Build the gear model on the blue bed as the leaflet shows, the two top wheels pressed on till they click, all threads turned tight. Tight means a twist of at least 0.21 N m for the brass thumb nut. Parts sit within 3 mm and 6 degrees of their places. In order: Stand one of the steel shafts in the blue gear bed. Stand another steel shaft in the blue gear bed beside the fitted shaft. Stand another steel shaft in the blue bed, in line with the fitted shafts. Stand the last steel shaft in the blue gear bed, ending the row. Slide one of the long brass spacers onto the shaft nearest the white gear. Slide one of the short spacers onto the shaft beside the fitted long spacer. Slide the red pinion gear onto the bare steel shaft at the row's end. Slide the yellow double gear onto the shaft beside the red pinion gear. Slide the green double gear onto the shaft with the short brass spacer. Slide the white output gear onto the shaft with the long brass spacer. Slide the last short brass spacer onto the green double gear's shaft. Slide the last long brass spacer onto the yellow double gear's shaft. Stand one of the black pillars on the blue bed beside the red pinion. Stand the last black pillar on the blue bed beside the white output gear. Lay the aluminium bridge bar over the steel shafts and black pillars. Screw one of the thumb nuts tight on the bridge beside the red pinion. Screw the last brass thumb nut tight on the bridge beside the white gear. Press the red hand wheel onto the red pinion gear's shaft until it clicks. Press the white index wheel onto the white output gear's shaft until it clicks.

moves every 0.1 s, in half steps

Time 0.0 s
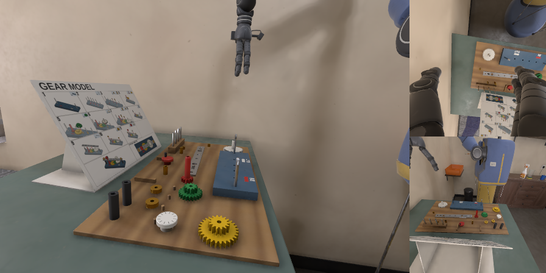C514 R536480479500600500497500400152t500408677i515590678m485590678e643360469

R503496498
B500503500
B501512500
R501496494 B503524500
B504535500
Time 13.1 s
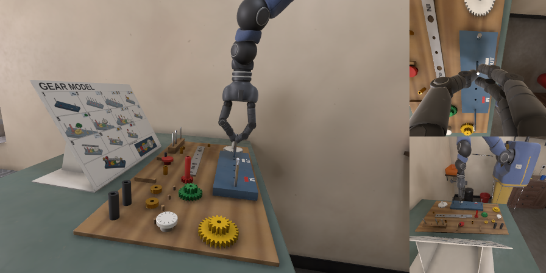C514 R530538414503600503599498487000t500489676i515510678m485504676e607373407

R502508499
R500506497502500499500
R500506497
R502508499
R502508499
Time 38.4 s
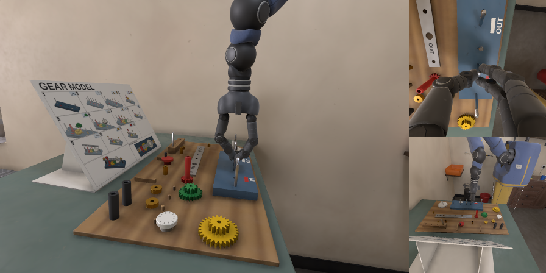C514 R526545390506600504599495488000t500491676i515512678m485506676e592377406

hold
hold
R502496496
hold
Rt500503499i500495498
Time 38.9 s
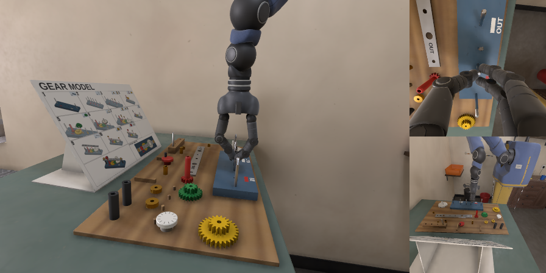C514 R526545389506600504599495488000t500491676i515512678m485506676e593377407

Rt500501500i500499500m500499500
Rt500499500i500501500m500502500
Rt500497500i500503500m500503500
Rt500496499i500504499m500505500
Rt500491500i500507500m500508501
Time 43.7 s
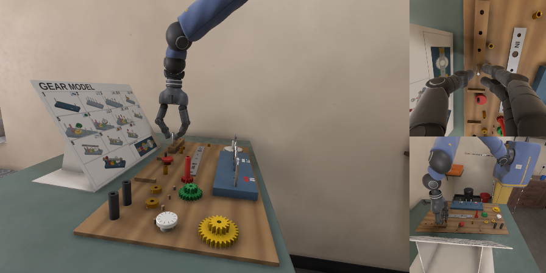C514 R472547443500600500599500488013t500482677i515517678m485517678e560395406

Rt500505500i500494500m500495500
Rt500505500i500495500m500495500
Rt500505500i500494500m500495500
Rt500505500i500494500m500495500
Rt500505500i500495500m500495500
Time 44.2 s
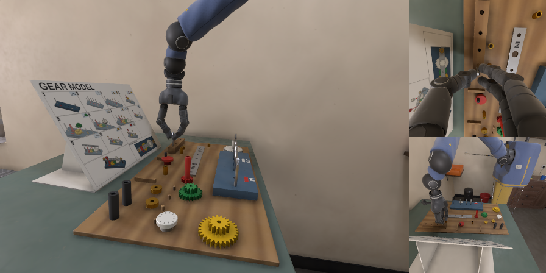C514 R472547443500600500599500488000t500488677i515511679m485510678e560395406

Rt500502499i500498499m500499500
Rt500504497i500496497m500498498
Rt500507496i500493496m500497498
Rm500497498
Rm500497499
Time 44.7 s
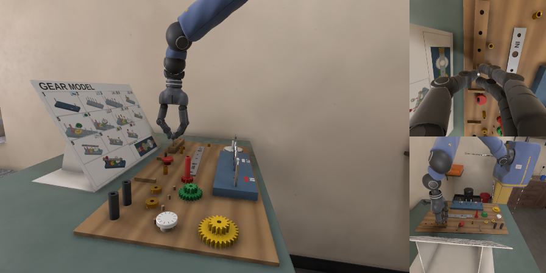C514 R472547443500600500599500488000t500490676i515511678m485506676e560395406

Ri500492497
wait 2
R503480498
R503458498
R504430492
R513412483
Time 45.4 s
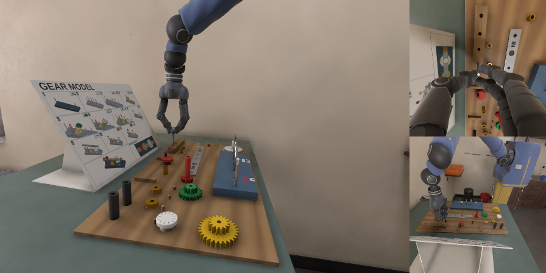C514 R472539443500600500599500488000t500490676i515511678m485505676e563391404

R534414461
R554430434
R570460418
R574486410
R576504407
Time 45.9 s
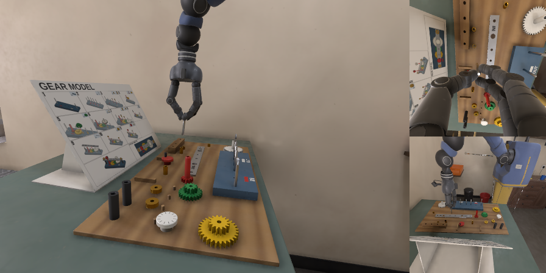C514 R486525426499600501599501488000t500490676i515511678m485505676e581377403

R576508407
R577510405
R577508405
R577508405
R575508405
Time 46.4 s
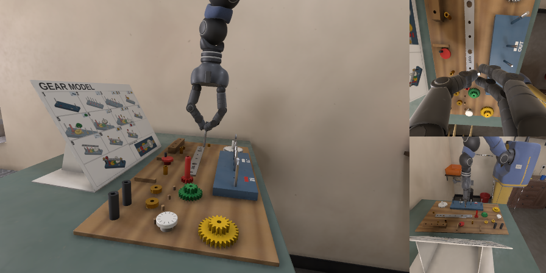C514 R506528401499600501599501488000t500490676i515511678m485505676e596373404

R574508408e530494503
R572508412e524494503
R560508423e518500504
R551510437e512506506
R536512457e505508507
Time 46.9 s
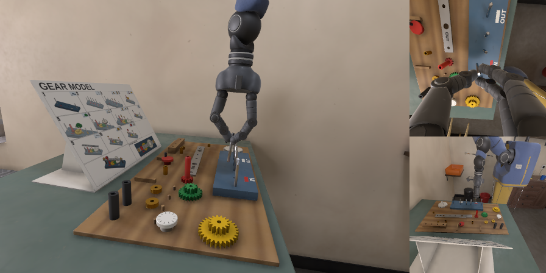C514 R523531380499600501599501488000t500490676i515511678m485505676e603371404

R522512472
R511510485
R505506494
R502504499
R502502499
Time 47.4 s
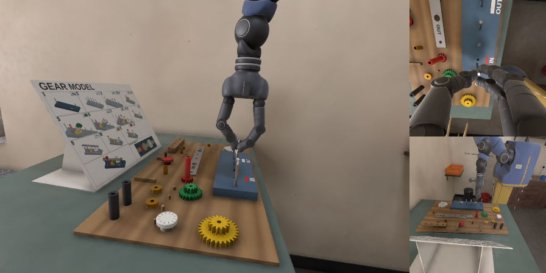C514 R526534377500600500599500488000t500490676i515511678m485505676e602372405

hold
R500500497
hold
hold
hold
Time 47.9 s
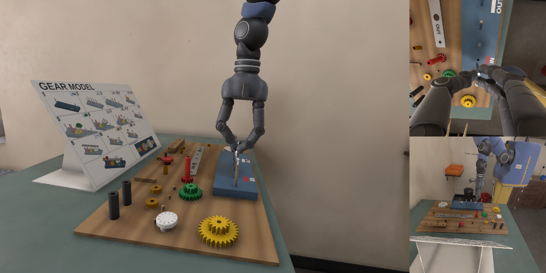C514 R525535377500600500599500488000t500490676i515511678m485505676e601373406

R503496498
R502500499502500499500
R502504499502500496500
R500508500502500496500
R500508500502500496500
R502508499503500498500t500505498i500491496
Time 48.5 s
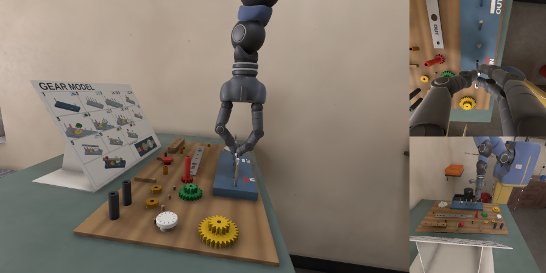C514 R525537377503600501599498488000t500490676i515511678m485505676e597373405

R502508499505500497500
R502508499504500495500
R499506498502500496500
R500508500
R502508499502500499500
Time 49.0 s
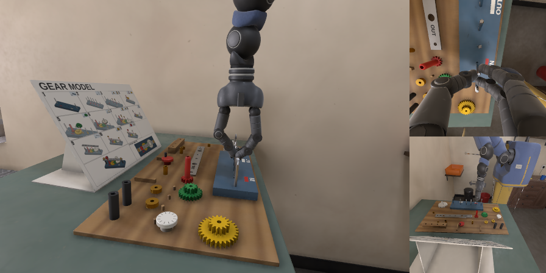C514 R525539377506600504599495488000t500490676i515511678m485505676e591374404

R503508498
R502506499
R502506499
R503508498
R502508496
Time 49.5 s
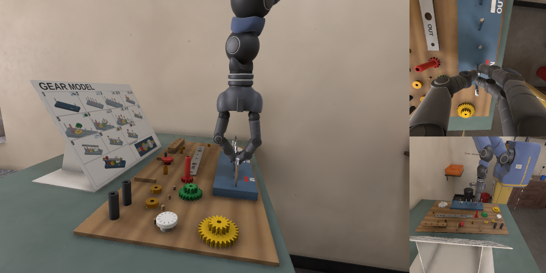C514 R525542378506600504599494488000t500490676i515511678m485505676e589376404

R500508497
R502508499
R502508499
R500506497
R500506497
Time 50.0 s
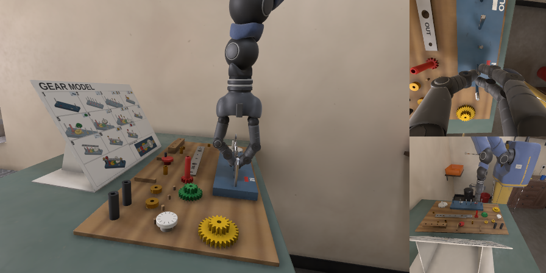C514 R525545378506600504599494488000t500490676i515511678m485505676e587378405

hold
R503496498
hold
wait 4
Rt500503499i500494498
Rt500501500i500499500
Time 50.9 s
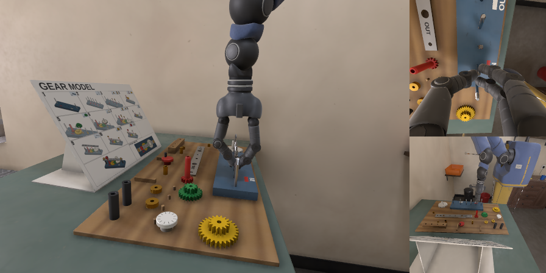C514 R525545377506600504599494488000t500490676i515510678m485505676e587378405

Rt500499500i500501500m500501500
Rt500498500i500502500m500503500
Rt500496499i500503499m500505500
Rt500494500i500505500m500508501
Rt500491500i500508500m500510501
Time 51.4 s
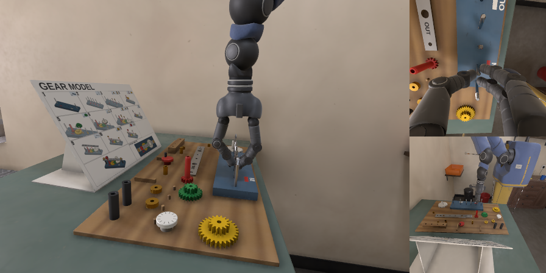C514 R525545377506600504599494488004t500486676i515514678m485509676e587378405

Rt500493501i500506501m500509502
Ri500503500m500507501
Rm500504501
R502492499
R502476499
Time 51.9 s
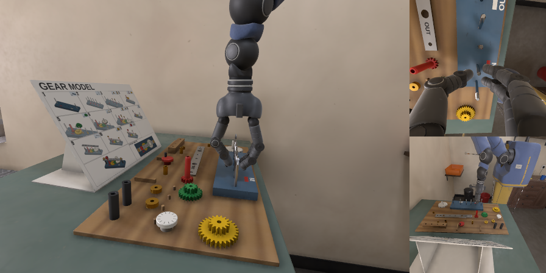C514 R525545378506600504599494488018t500479677i515519678m485519678e587378405

R503462498
R502458496
R500464497
R502480499
hold
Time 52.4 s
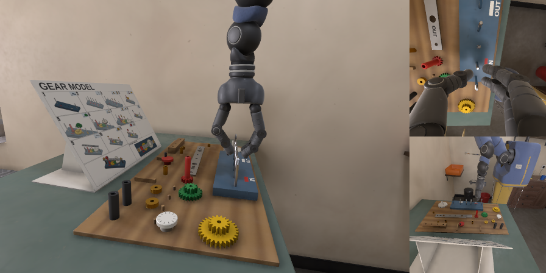C514 R525537377506600504599494488018t500479677i515519678m485519678e592373403

hold
hold
R500496497t500499501i500502501m500502501
Rt500486505i500514504m500514504
Rt500466507i500539506m500539506
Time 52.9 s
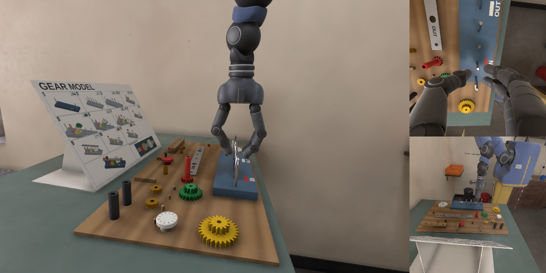C514 R525537377506600504599494488031t500472680i515526681m485526680e592373403

Rt500441502i500557502m500557502
Rt500443496i500557496m500557496
Rt500460493i500539494m500539494
Rt500481494
Ri500507498m500507498
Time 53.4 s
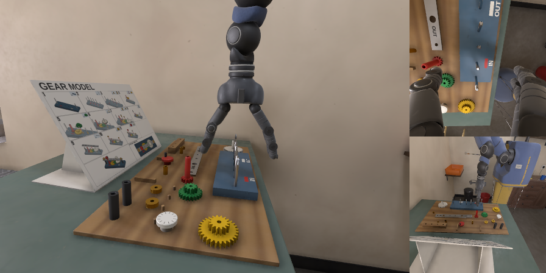C514 R525537378506600504599494488152t500409677i515590679m485590679e592373403

Rt500497499
R502492499t500505499i500495499m500495499
R498478501t500512500i500488500m500488500
R494466512500496500500t500512500
R478466535498480501500t500511500i500490500m500489500
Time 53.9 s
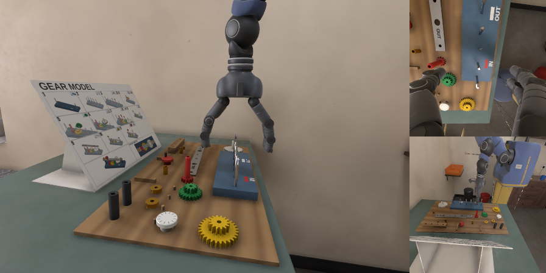C514 R524533380506600504599494491137t500419677i515579679m485579679e594371402

R461478560498466501500t500508499i500490499m500490499e502498499
R448500579498460501500t500506499i500490499m500490499e481510504
R441518589498460501500t500505500i500490500m500489500e465524510
R439528593498460501500t500506500i500488500m500488500e459532515
R440532592498458504500t500508500i500488500m500487500e456534514
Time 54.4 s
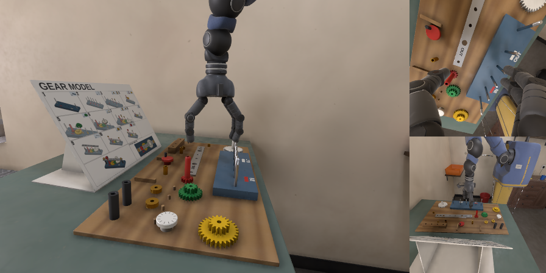C514 R509536402504600503596495528111t500429677i515563678m485562678e589374403

R440532592498456504500t500509500i500489500m500488500
R440532592500456503500t500509500i500488500m500488500
R440532592500458503500t500508500i500488499m500488497
R440532592500462503500t500508500i500488495m500488492
R442532591500466503500t500509500i500488489m500488487
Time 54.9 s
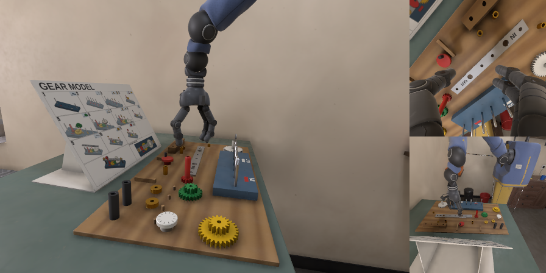C514 R492546427502600501578498562080t500442676i515545675m485543673e574382404

R446530583501470504500t500510500i500487483m500488485
R454526567499470506500t500510498i500489486m500489489
R466522549500472503500t500512491i500490492m500490494
R481516528500478503500t500512486i500490498m500490498
R493512510500486503500t500512485i500490500m500495500
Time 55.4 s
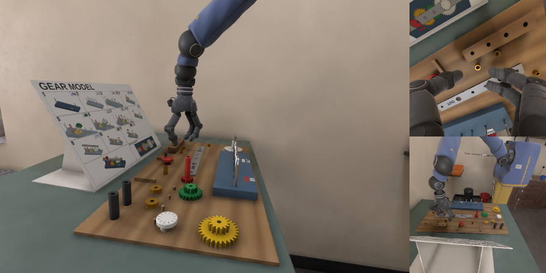C514 R483553442501600499561500579045t500460666i515528660m485527660e562391404

R501508502501494502500t500511490i500495500m500495500
R500506497t500509495i500496500m500496500
R500504497501500502500t500507498
R502502499t500505500i500498500
Rt500506500
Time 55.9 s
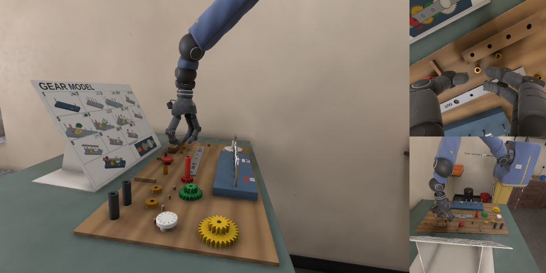C514 R482555442500600500559500580028t500472659i515522660m485522660e562393405

Rt500505499i500498499m500498499
R502496496t500501500i500499500m500499500
Rt500502499i500497499m500497499
R502500496t500500501i500501500m500501500
R505510497t500502500i500501500
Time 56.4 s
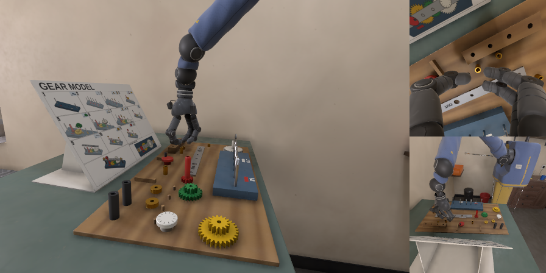C514 R482556442500600500560500580022t500476658i515521660m485520659e562393405

R507520495
R504528495t500501500
R500526497
R502520499
R503512498
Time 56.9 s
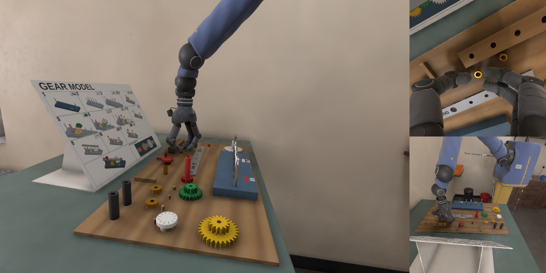C514 R483563441500600500560500580023t500477658i515522660m485522660e559397406

hold
hold
Rt500502500i500499500m500499500
Rt500505500i500495500m500496500
hold
Rt500504500i500495500m500496500
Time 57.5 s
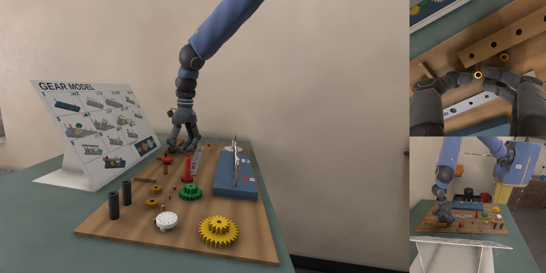C514 R483563441500600500560500580016t500480658i515518660m485519660e559398406

Rt500503500i500495500m500496500
Rt500503500i500495500m500496500
Rt500503500i500495500m500496500
Rt500503500i500495500m500496500
Rt500499500i500501500m500496501
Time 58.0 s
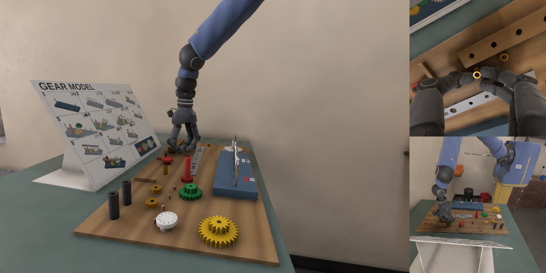C514 R483563441500600500560500580007t500484659i515513660m485514660e559398406

Rm500496501
Rm500495500
Rt500501500i500499500m500498500
Rt500503499i500497499m500499499
Rt500504498i500496499m500499499
